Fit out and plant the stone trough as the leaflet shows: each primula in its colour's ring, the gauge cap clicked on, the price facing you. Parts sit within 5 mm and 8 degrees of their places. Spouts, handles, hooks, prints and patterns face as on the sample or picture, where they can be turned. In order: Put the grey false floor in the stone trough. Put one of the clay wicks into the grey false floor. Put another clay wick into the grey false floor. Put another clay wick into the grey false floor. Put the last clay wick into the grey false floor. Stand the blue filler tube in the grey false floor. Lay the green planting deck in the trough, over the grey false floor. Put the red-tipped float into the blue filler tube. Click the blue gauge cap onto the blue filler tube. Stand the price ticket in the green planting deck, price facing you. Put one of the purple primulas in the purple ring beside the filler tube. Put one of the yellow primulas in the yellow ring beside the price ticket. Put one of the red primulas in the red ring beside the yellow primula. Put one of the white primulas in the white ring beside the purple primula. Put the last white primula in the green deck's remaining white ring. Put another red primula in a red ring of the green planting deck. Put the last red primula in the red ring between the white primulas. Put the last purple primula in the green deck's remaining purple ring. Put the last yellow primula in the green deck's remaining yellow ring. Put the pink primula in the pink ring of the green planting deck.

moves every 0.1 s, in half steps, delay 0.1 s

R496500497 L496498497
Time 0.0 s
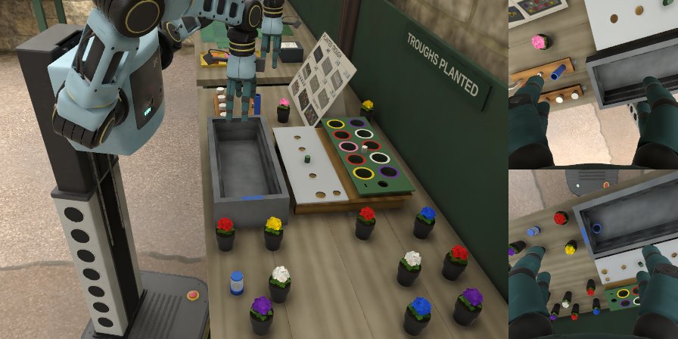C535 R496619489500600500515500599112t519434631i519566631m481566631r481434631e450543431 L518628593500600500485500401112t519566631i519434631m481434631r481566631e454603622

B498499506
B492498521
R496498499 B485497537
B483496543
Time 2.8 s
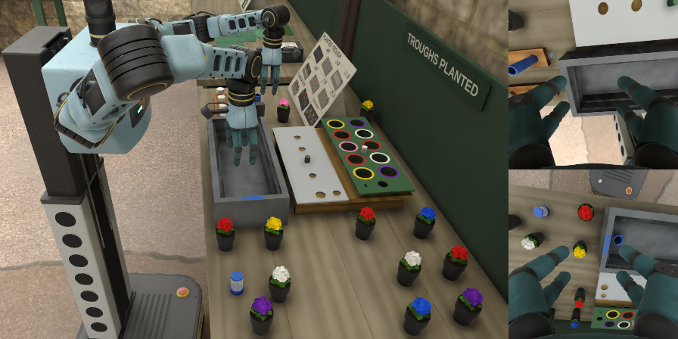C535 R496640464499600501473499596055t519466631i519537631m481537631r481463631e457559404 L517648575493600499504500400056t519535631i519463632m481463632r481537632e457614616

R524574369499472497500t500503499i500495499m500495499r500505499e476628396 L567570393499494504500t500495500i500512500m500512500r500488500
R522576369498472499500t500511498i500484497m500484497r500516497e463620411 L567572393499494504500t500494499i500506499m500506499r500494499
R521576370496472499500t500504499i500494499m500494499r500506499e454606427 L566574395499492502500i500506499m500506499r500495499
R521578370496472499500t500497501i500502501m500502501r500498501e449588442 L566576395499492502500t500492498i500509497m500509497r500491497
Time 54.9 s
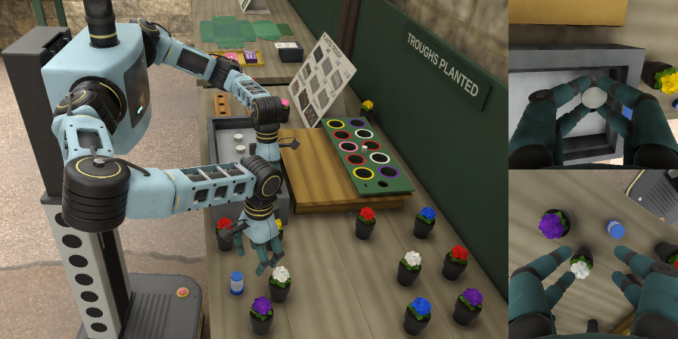C535 R506674415500600500440499580048t519467631i519532631m481532631r481468631e443598376 L514684495503599486513486402007t519512630i519489630m481489631r481511630e480635572

L497540501t500495499i500511495m500512494
L497536501
L497524501
hold
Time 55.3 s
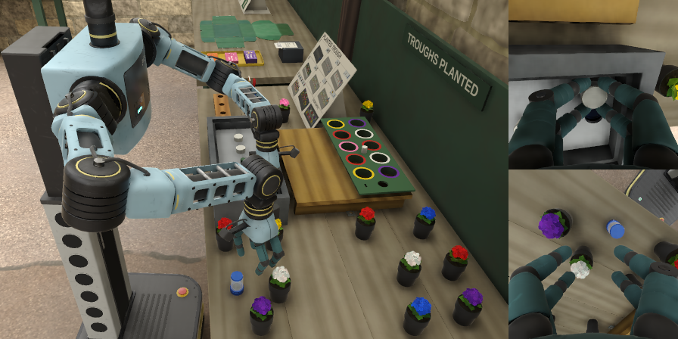C535 R506674415500600500440499580048t519467631i519532631m481532631r481468631e443598376 L514691495503599486513486402007t519513630i519490630m481490630r481512630e479638572

Lm500510496
hold
hold
Lt500497499i500505498m500505498r500495498
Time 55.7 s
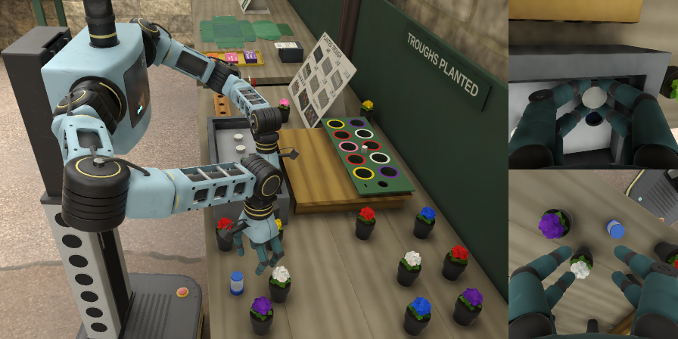C535 R506674415500600500440499580048t519467631i519532631m481532631r481468631e443598376 L514692495504599486513486402007t519512630i519490630m481490630r481512630e479638572

Lt500501500i500501500m500501500r500501500
Lt500502500i500498500m500498500r500502500
Lt500504500i500496500m500496500r500504500
Lt500507500i500491500m500491500r500507500
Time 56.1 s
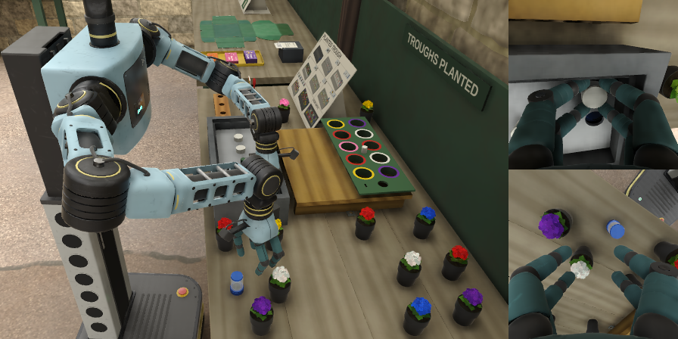C535 R506674415500600500440499580048t519467631i519532631m481532631r481468631e443598376 L514692495503599486513486402011t519515630i519487630m481488630r481514630e479638572

Lt500509500i500490500m500489500r500508500
Lt500505501i500490501m500488501
Li500492500m500489501r500503500
Lt500499500i500493500m500491501
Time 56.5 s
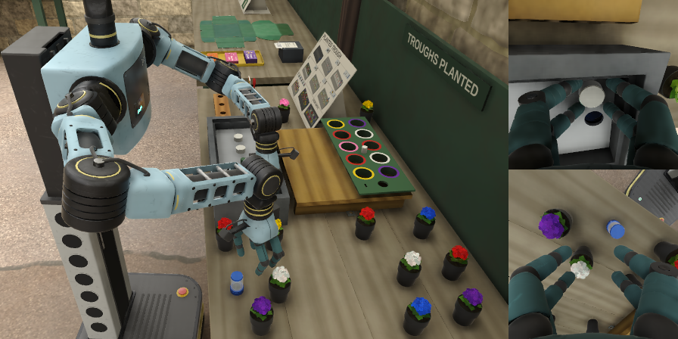C535 R506674415500600500440499580048t519467631i519532631m481532631r481468631e443598376 L514691495503599486513486402028t519522631i519478631m481479630r481522630e479638572

Li500495501r500500501
L499496504m500494502
L499486504i500499501
L498466508500500500500i500500501
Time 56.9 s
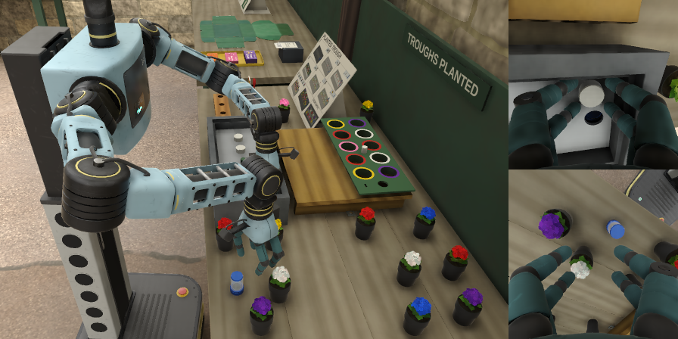C535 R506674415500600500440499580048t519467631i519532631m481532631r481468631e443598376 L514691495503599487513486402031t519521631i519474631m481475631r481522631e479638572

L495440515i500503500m500501501
L490428539502500501500i500504500m500505500
L483428574m500505499
L477442608504500501500m500504499
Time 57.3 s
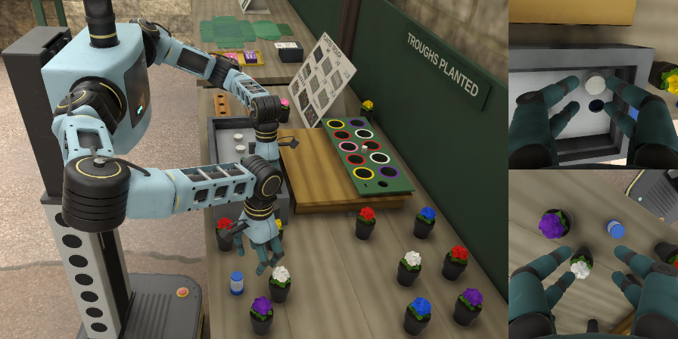C535 R506674415500600501440499580048t519467631i519532631m481532631r481468631e443598376 L513681500504599487513487402028t519521631i519477631m481476632r481522631e479634577

L472456630
L471470640506500502500i500501500
L470480644
L472486646505500504500
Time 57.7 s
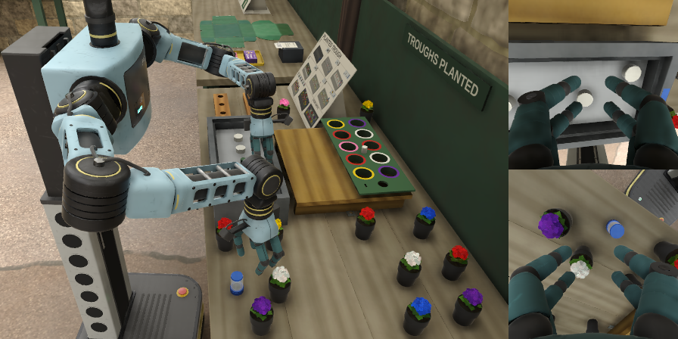C535 R506674415500600501440499580048t519467631i519532631m481532631r481468631e443598376 L509675521504599489513488402027t519521631i519478631m481478631r481522631e472630595

L472488646505500504500
L475490647505500504500
L477490648506500502500
L479490648506500502500
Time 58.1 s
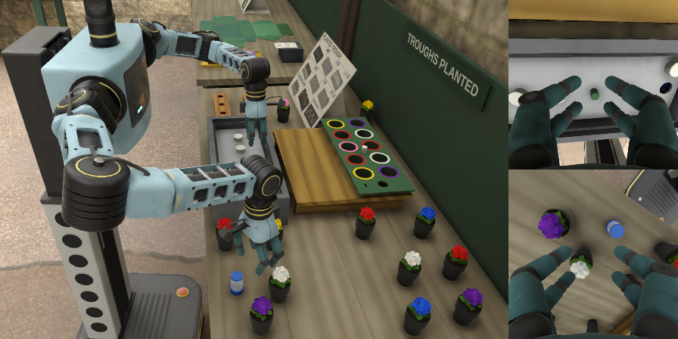C535 R506674415500600501440499580048t519467631i519532631m481532631r481468631e443598376 L506673545503600491513490401027t519521631i519478631m481478631r481522631e459624611

L482490647506500502500
L486490648506500502500
L488488647506500502500
L492488648506500502500
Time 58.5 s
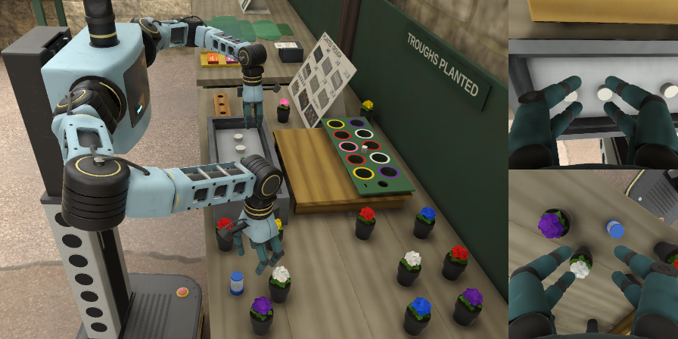C535 R506674415500600500440499580048t519467631i519532631m481532631r481468631e443598376 L503672568502600493513493401027t519521631i519478631m481478631r481522631e444615622

L494488647506500502500
L497490646506500502500
L499488646506500502500
L501490647506500502500
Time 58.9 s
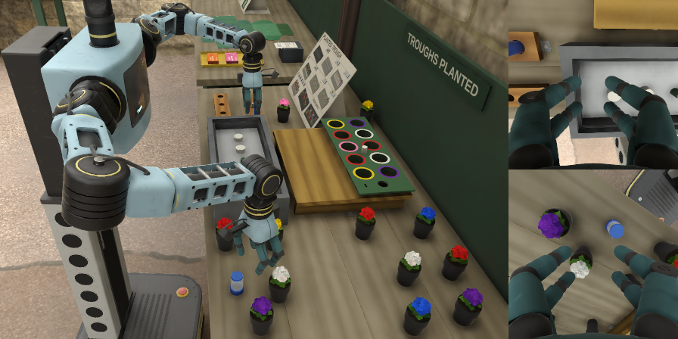C535 R506674415500600500440499580048t519467631i519532631m481532631r481468631e443598376 L503670592501600495513495401027t519521631i519478631m481478631r481522631e433607626

L501492647506500500500
L502500643506500500500
L502506635506500500500
L501516613
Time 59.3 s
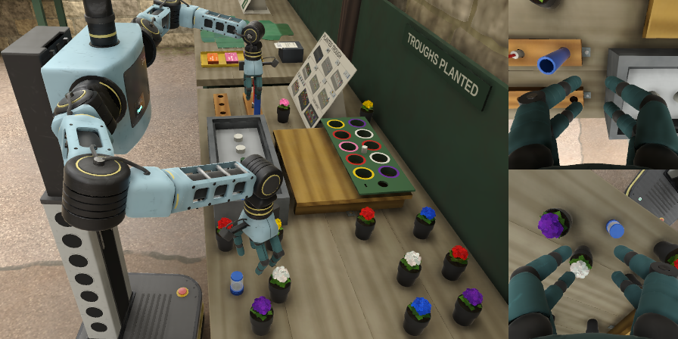C535 R506674415500600500440499580048t519467631i519532631m481532631r481468631e443598376 L504670615501600498513498401027t519521631i519478631m481478631r481522631e428603626

L500526582
L498526547504500501500
hold
L498506508
